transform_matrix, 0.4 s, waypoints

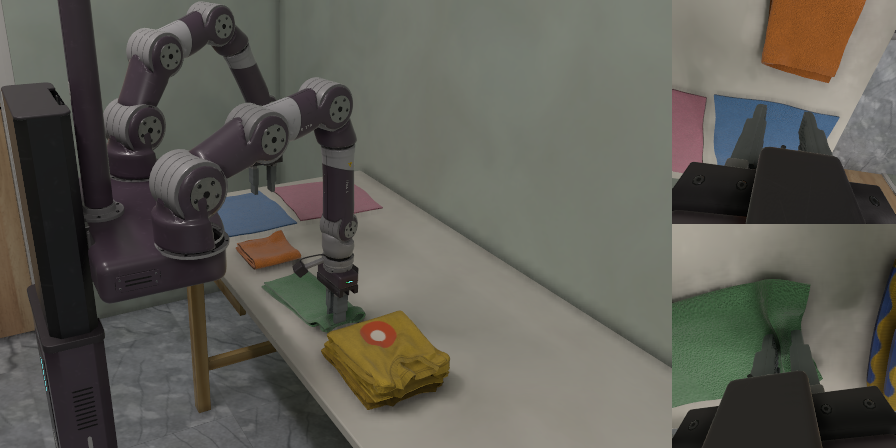R 406 -102 798, 0 0 -100, 6 -100 0, 17. L 417 342 940, -1 0 -100, -100 -2 1, 38. Base. Camera -257 -1280 1648, 44 79 -42, 88 -47 3
right matrix: 0.998 0.062 0.005 0.406 0.062 -0.998 -0.002 -0.102 0.004 0.003 -1.000 0.798; gripper: 0.017
left matrix: 0.025 -1.000 -0.006 0.417 -1.000 -0.025 -0.002 0.342 0.001 0.006 -1.000 0.940; gripper: 0.038
base: 0.000 0.000 0.000

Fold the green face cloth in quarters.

right matrix: 0.998 0.060 0.004 0.404 0.060 -0.998 0.001 -0.096 0.004 -0.001 -1.000 0.794; gripper: 0.009
left matrix: 0.025 -1.000 -0.006 0.417 -1.000 -0.025 -0.001 0.342 0.001 0.007 -1.000 0.940
